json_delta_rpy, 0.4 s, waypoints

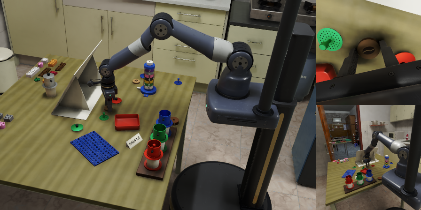R 655 -4 797, 0 0 -100, 43 -90 0, 46. Base. Camera 309 1411 1813, 6 -82 -57, -99 -10 5

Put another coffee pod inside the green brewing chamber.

{"arm": {"position": {"x": 0.6, "y": 0.7, "z": -0.6}, "grip": 0.37}, "base": {"forward": -0.1, "left": -0.1, "turn_left": 0.0}}
